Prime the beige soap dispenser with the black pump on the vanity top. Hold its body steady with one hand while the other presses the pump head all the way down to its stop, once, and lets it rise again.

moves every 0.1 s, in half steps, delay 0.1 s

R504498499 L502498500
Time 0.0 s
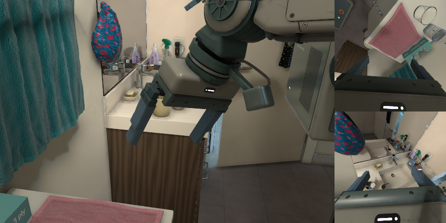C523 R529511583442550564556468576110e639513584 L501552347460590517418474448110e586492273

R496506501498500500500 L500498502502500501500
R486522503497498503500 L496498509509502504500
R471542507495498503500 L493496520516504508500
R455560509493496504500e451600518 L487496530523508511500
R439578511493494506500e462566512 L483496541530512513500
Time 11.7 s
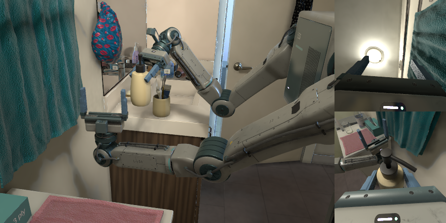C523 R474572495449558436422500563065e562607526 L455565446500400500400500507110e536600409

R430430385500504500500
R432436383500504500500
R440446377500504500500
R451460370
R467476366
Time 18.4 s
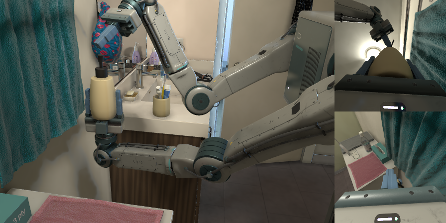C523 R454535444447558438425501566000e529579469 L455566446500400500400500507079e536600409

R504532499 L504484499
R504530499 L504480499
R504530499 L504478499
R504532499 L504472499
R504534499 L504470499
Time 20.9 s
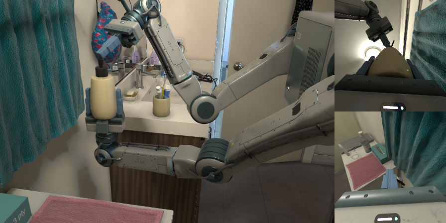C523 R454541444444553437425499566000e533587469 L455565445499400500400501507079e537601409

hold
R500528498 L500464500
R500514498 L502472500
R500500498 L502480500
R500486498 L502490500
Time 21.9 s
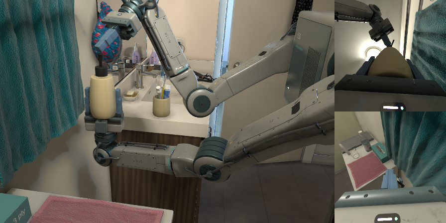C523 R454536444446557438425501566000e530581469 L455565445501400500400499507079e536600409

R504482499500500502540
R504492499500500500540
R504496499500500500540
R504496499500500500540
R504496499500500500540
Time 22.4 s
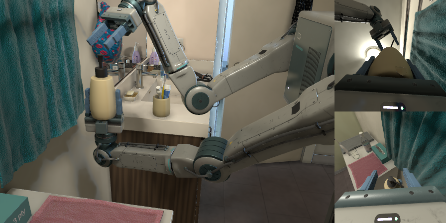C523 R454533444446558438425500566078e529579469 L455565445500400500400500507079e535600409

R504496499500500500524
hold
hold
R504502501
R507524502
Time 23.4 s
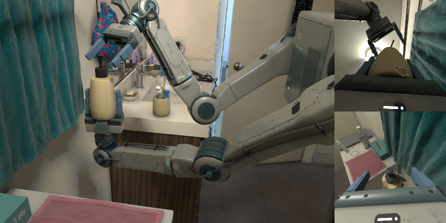C523 R454547445447558438425501566110e534587468 L455566445500400500400500507079e535600409

R495578487
R497554488
R500530492
hold
hold
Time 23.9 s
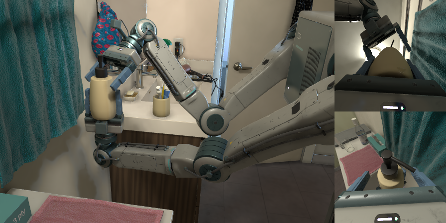C523 R453561443447558438425501566110e541596465 L455566445500400500400500507079e535600409

R504498499500500502460
R504496499500500502460
R504496499500500500460
hold
R502496500500500500460
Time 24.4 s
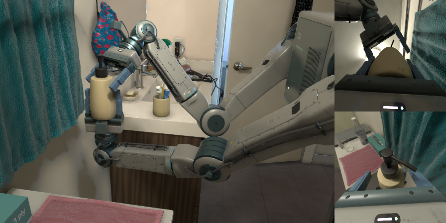C523 R453562443446558438425500566091e542597465 L455565445500400500400500507079e535600409

R502496500500500500460
R504496499500500500460
R504496499500500500490
R504496499500500500490
R504496499500500500490
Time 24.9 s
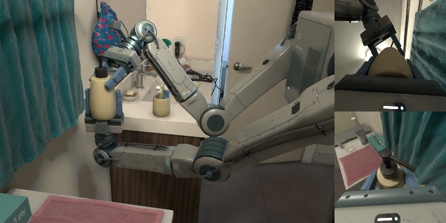C523 R453561443446558438425500566064e542597465 L455565445500400500400500507079e535600409

hold
hold
hold
hold
hold
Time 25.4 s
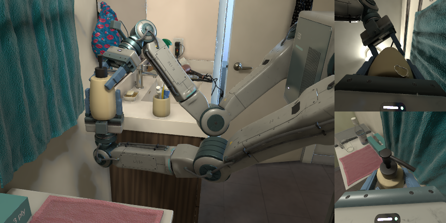C523 R453561443446558438425501566064e542597465 L455565445500400500400500507079e535600409

hold
hold
R506496500
hold
hold
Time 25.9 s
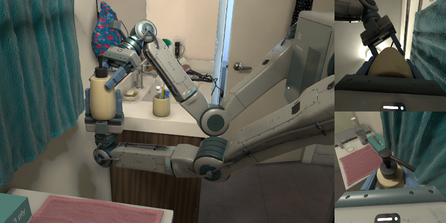C523 R453561443446558438425500566064e542597465 L455565445500400500400500507079e535600409

hold
hold
L504496499
hold
hold
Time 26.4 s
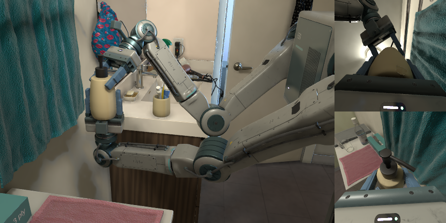C523 R453561443446558438425500566064e542597465 L455565446501400500400499507079e535600409

hold
hold
hold
hold
hold
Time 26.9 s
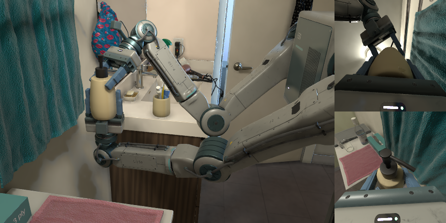C523 R453562443446558438425500566064e542597465 L455566446500400500400500507079e536600409

hold
L504496499500500500531
hold
hold
hold
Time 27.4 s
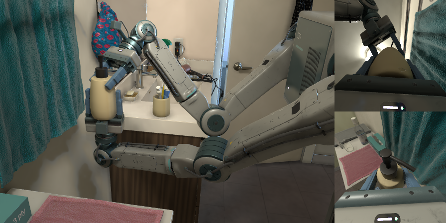C523 R453562443446558438425500566064e542597465 L455566446500400500400500507086e536600409

hold
R504494501500500502500
R504490501 L506496499
R504482499
R504474507
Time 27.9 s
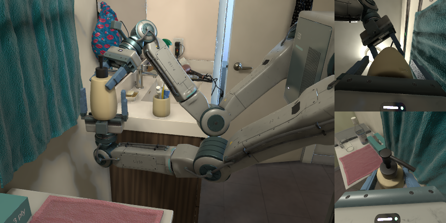C523 R453562443446558439425500566064e542597465 L455566446500400500400500507110e536600409

R504472526
R507476552
R509478578
R513484604
R518490623
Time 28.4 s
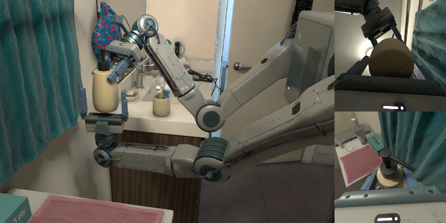C523 R454558451446558439425500566064e540596471 L455566445500400500400500507110e536600409

R531502634
R546518635500498500500
R561534631500496500500
R574548622
R580554616500496502500
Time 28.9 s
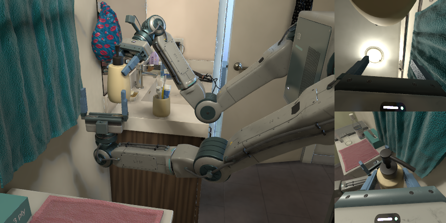C523 R461561476447558438424501565064e543600499 L455566446500400500400500507110e536600409

R581558612500496502500
R583560611
R581560612500496500500
R582560614502494500500
R582558614
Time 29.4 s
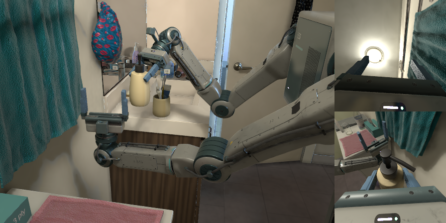C523 R477573498448557436422500563064e564608528 L455566446500400500400500507110e536600409

R584556613502494500500
R583556611500496500500
R583556611500494500500
R583558611
R584558613500494500500
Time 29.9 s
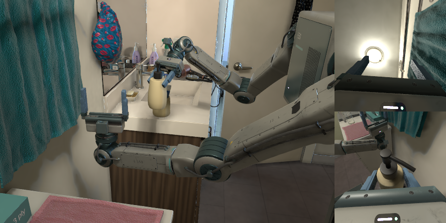C523 R492586520451557434420500560064e594602556 L455566446500400500400500507110e536600409

R582558614
R582558614502494500500
R581560612
R581560612502496500500
R580558614502496500500
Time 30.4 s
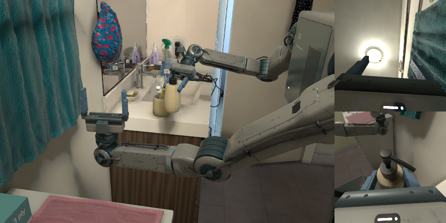C523 R508598542453557433418500557064e622582575 L455565446500400500400500507110e536600409

R577554619501498498500
R572548624501502498500
R563542629501506498500
R552534635500514500500
R535524642500522500500
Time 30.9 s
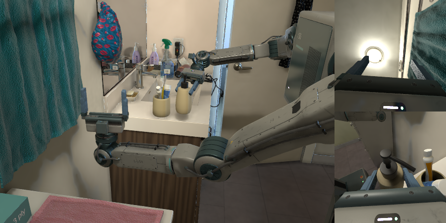C523 R522609565454558433418501558064e634558583 L455565446500400500400500507110e535600409

R513514643500532502500
R491508638502542501500
R471506623502548501500
R458508605500550500500
R456512589500546500500
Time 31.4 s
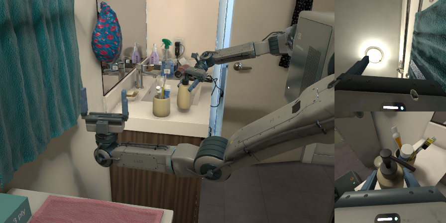C523 R522613592439558446434500575064e635553584 L455565446500400500400500507110e535600409

R462520569500538500500
R471530548500528502500
R482534527500518502500
R490528511
R496520501498504500540
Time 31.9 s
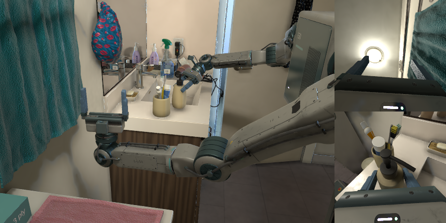C523 R516619605429558461451500587064e632566581 L455566446500400500400500507110e535600409

R501508496498502500540
R503500495498502500540
R503498497500502500535
hold
R501498498
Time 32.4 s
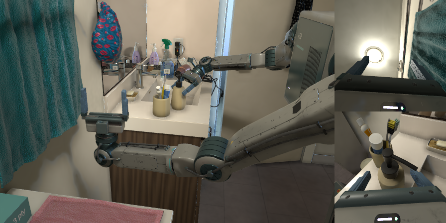C523 R516621605428558461453500588104e631570580 L455565446500400500400500507110e535600409

hold
hold
R508492500500498502500
R520484507500492502500
R537474518500488500500
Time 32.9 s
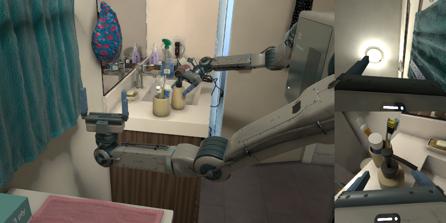C523 R516621605428558461453500588110e631570580 L455565446500400500400500507110e535600409

R553464530500480500500
R564458542500476500500
R568454551500474500500
R563456552500474500500
R551464549500478500500
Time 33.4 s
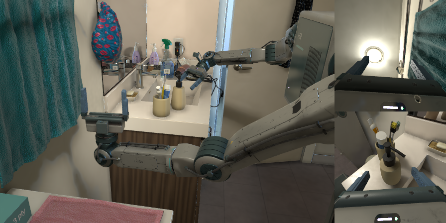C523 R526615612434558452441500581110e631564582 L455565446500400500400500507110e535600409

R538474536500484500500
R523484519500490500500
hold
hold
hold
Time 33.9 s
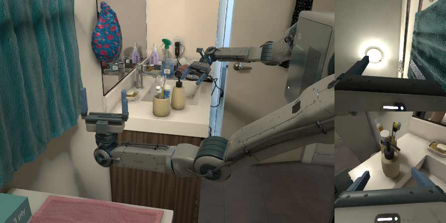C523 R532612618439558446434500575110e627564582 L455565446500400500400500507110e535600409

hold
hold
hold
hold
hold
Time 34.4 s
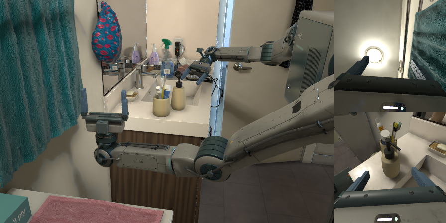C523 R532611618439558446434500575110e627564582 L455565446500400500400500507110e535600409

R501494496
hold
hold
hold
hold
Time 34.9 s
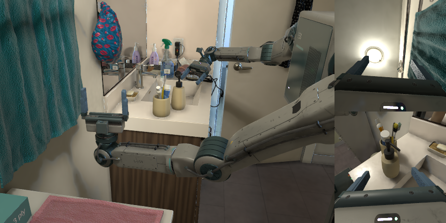C523 R531611618439558446434500575110e626565582 L455565446500400500400500507110e535600409

hold
hold
hold
hold
hold
